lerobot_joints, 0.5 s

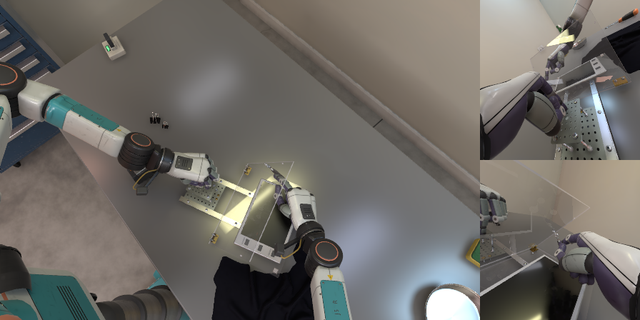R joints 75 44 -108 87 -6 17 106, 529 -47 54, -9 57 -82, 70 62 35, 0, tips 33 78 94, 31 106 117, 5 29 74, -8 26 69, -19 29 65. L joints 67 66 -101 126 17 -19 57, 409 100 70, 17 -30 -94, -66 67 -33, 0, tips 21 -44 80, 20 -40 115, 6 -36 87, -9 -31 78, -20 -32 71. Torso joints 495. Camera 362 -181 886, 18 32 -93, 76 -64 -8
{"right_j1.pos": 74.7, "right_j2.pos": 43.8, "right_j3.pos": -107.6, "right_j4.pos": 86.9, "right_j5.pos": -6.2, "right_j6.pos": 17.1, "right_j7.pos": 106.2, "right_grip.pos": 0, "right_thumb_x.pos": 32.7, "right_thumb_y.pos": 78.2, "right_thumb_z.pos": 94.1, "right_index_x.pos": 30.7, "right_index_y.pos": 106.1, "right_index_z.pos": 117.2, "right_middle_x.pos": 5.4, "right_middle_y.pos": 28.9, "right_middle_z.pos": 74.1, "right_ring_x.pos": -8.4, "right_ring_y.pos": 25.7, "right_ring_z.pos": 68.5, "right_little_x.pos": -19.4, "right_little_y.pos": 28.5, "right_little_z.pos": 64.6, "left_j1.pos": 67.2, "left_j2.pos": 65.6, "left_j3.pos": -101.5, "left_j4.pos": 125.7, "left_j5.pos": 17.3, "left_j6.pos": -19.5, "left_j7.pos": 56.7, "left_grip.pos": 0, "left_thumb_x.pos": 21.5, "left_thumb_y.pos": -44.4, "left_thumb_z.pos": 80.2, "left_index_x.pos": 19.5, "left_index_y.pos": -40.4, "left_index_z.pos": 114.8, "left_middle_x.pos": 6.0, "left_middle_y.pos": -36.3, "left_middle_z.pos": 86.9, "left_ring_x.pos": -8.9, "left_ring_y.pos": -31.3, "left_ring_z.pos": 78.3, "left_little_x.pos": -19.6, "left_little_y.pos": -32.3, "left_little_z.pos": 70.9, "t1.pos": 494.8}

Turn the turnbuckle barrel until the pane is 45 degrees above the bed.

{"right_j1.pos": 73.7, "right_j2.pos": 40.3, "right_j3.pos": -107.2, "right_j4.pos": 83.5, "right_j5.pos": -5.8, "right_j6.pos": 17.1, "right_j7.pos": 105.9, "right_grip.pos": 0, "right_thumb_x.pos": 33.3, "right_thumb_y.pos": 77.9, "right_thumb_z.pos": 94.4, "right_index_x.pos": 29.0, "right_index_y.pos": 110.6, "right_index_z.pos": 115.2, "right_middle_x.pos": 5.3, "right_middle_y.pos": 29.2, "right_middle_z.pos": 73.8, "right_ring_x.pos": -8.7, "right_ring_y.pos": 25.7, "right_ring_z.pos": 68.7, "right_little_x.pos": -18.5, "right_little_y.pos": 28.7, "right_little_z.pos": 64.4, "left_j1.pos": 65.9, "left_j2.pos": 65.1, "left_j3.pos": -101.2, "left_j4.pos": 124.9, "left_j5.pos": 16.2, "left_j6.pos": -19.4, "left_j7.pos": 57.1, "left_grip.pos": 0, "left_thumb_x.pos": 21.3, "left_thumb_y.pos": -44.8, "left_thumb_z.pos": 79.9, "left_index_x.pos": 18.6, "left_index_y.pos": -45.4, "left_index_z.pos": 117.3, "left_middle_x.pos": 6.6, "left_middle_y.pos": -36.6, "left_middle_z.pos": 87.1, "left_ring_x.pos": -9.0, "left_ring_y.pos": -31.1, "left_ring_z.pos": 77.9, "left_little_x.pos": -19.4, "left_little_y.pos": -32.3, "left_little_z.pos": 71.7, "t1.pos": 494.4}
